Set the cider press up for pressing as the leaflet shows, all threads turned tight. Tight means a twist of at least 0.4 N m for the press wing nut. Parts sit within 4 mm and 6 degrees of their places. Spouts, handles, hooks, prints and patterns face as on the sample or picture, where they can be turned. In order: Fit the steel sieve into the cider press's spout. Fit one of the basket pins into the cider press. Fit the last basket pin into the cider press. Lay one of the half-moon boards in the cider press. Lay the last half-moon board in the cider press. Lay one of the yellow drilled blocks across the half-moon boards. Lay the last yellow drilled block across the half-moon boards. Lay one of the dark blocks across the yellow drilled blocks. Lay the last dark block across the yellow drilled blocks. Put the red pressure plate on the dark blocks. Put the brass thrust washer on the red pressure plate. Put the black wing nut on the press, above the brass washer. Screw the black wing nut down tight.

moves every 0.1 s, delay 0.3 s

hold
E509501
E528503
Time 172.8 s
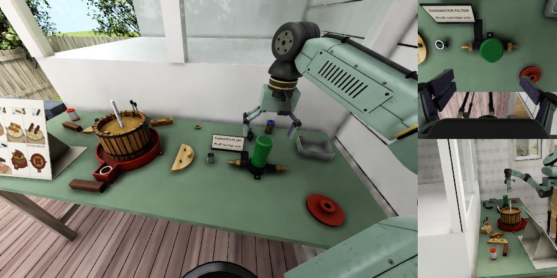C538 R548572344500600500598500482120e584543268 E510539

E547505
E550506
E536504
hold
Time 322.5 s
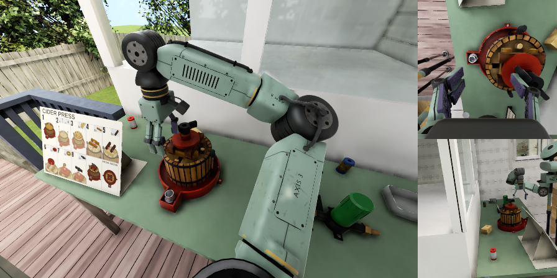C539 R469577342500600500533500594092e550546318 E522540

R539500519501491500500e525499486
R544500504501492500500e534494477
R543500488501492500500e538494472
R535500474500491500500e536499473
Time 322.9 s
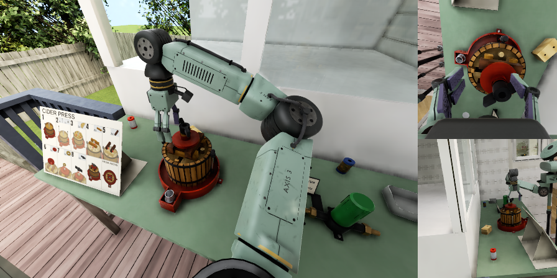C539 R472578357500600500520500598092e548548319 E522540

R521501463500491500500
R506501460500492499500
R489501463499492499500
R476500472499491500500e490495506
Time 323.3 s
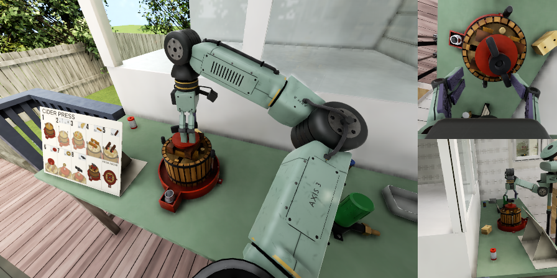C539 R489578353500600501508499600092e562547309 E522540

R466501486499491500500e480493514
R464501501499491500500e473494519
R469501518499491500500
R477501530500491500500
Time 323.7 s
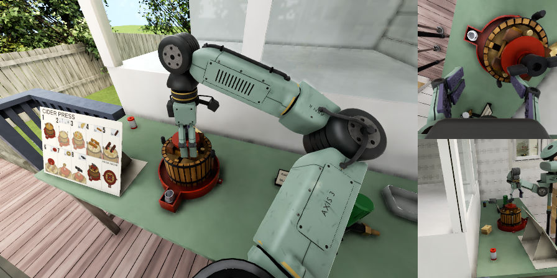C539 R486578338500600501495499600092e566547307 E522540

R492500538500492501500
R507500540500492501500e493508508
R525501535501491500500e507505498
R536501525501491500500e518495486
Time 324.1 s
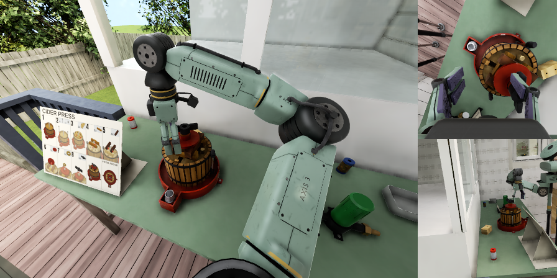C539 R474578344501600500482500598092e554546315 E522540

R542500509501492500500e528495479
R538500497501493500468e528500480
R512500500500495500500
R484500509
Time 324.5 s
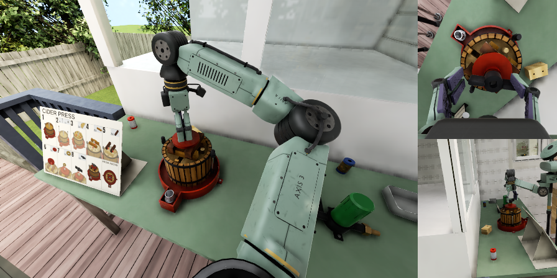C539 R482579358500600500469500595092e555548315 E522540

R471500510
R475500505
R487500501
R495500501501500500500
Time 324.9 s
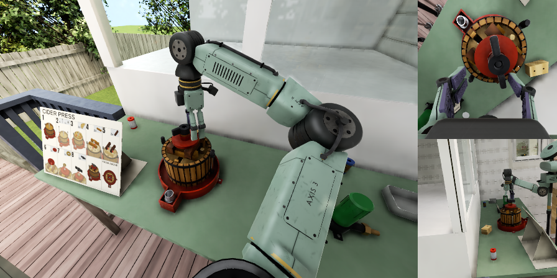C539 R486579360499600500462500593075e556548314 E522540

hold
hold
R500500499500500500466
hold
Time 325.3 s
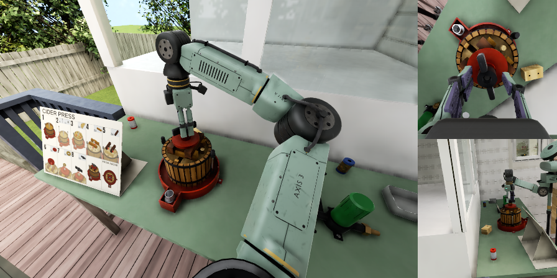C539 R481579361500600500462500593060e553547316 E522540

hold
hold
hold
R500500501
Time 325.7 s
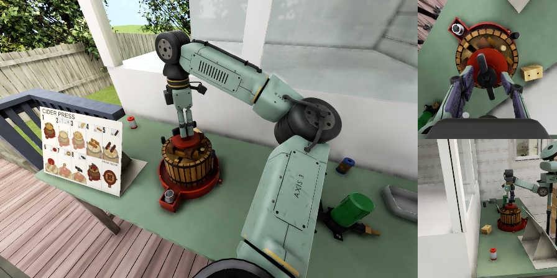C539 R481579361500600500462500593052e553547316 E522540

hold
hold
R500500501500503500500e500496498
R500500501500519500500e501491495
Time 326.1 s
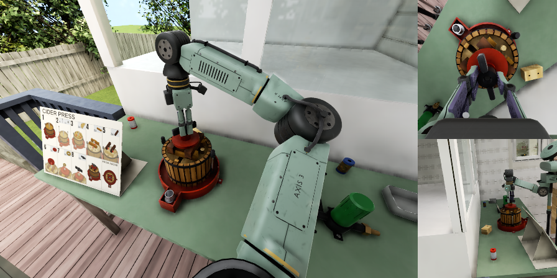C539 R481579361500600500462500593037e553547316 E522540

R500501501500536500500
R500501501501545500500e501486492
R500501501501548500500
R500501501500547500500e500485491
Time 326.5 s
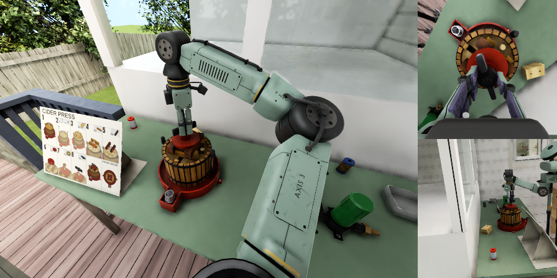C539 R481579361500600500473500596035e553546315 E522540

R500501501500545501500e501496497
R500501501500538501500
R500501501500528500500
R501501500500516500500
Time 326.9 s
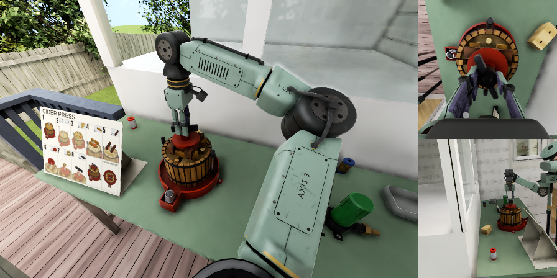C539 R481579361500600500546500589035e554540312 E522540

hold
hold
R501501501500504500530
hold
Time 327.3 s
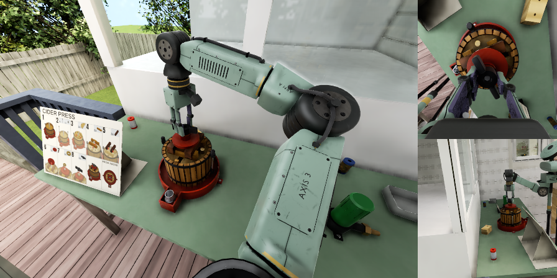C539 R481579361500600500570500571036e554539311 E522540

R500500500
hold
hold
hold
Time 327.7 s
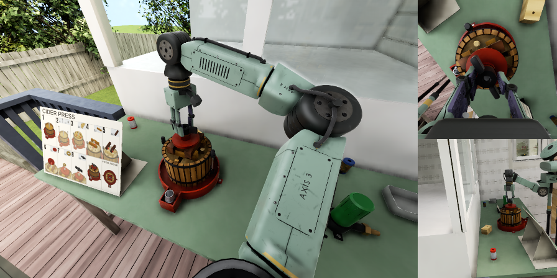C539 R481579361500600500572500569044e554539311 E522540

hold
hold
R500495500
R500490500
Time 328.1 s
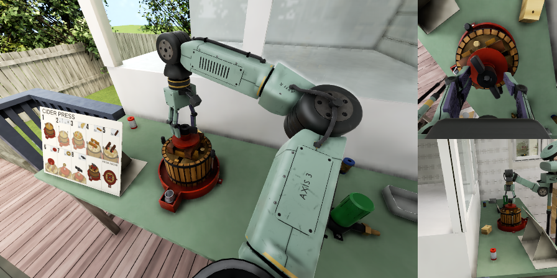C539 R481579361500600500573500568066e554539311 E522540

R500484500
R499481498
R497482492
R494485483
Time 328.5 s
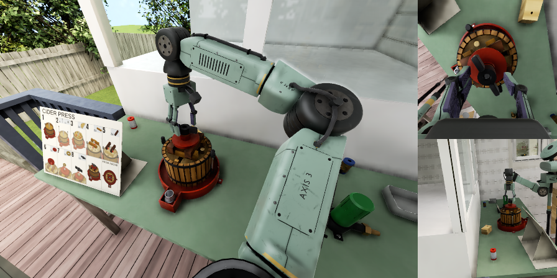C539 R481576361500600500573500568066e553538311 E522540

R490488472e501501500
R487489464e501502501
R485491459e501496497
R484492457e500491493
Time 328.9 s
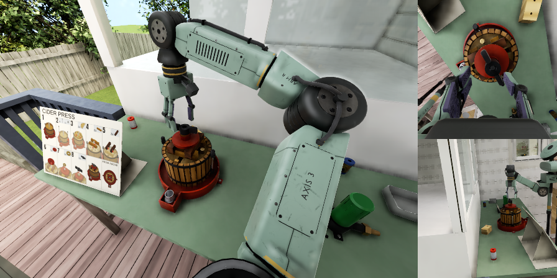C539 R479569356500600501573500568066e552535310 E522540

R486494462
R489496471e497499501
R492498480e497505507
R494499486e497507508
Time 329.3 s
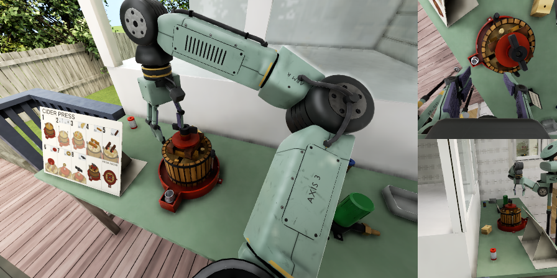C539 R473565339500600501573499568066e553534308 E522540

R498499493e498504504
hold
hold
hold
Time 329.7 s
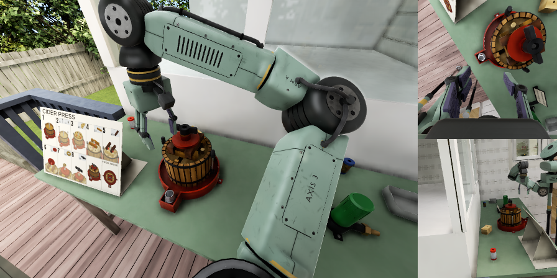C539 R470564331500600501573500568066e552535310 E522540

hold
hold
hold
hold
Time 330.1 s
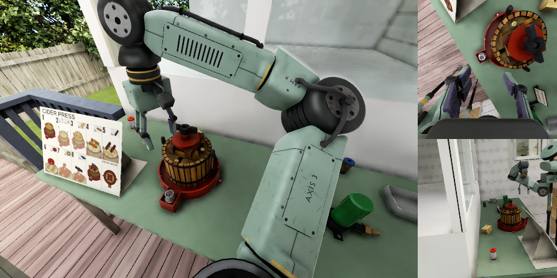C539 R470564330500600500573500568066e552535310 E522540

hold
hold
hold
hold
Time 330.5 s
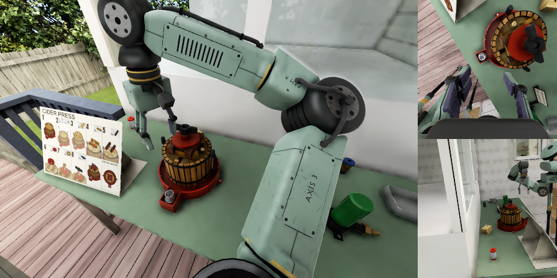C539 R470564330500600500573500568066e552535310 E522540

done
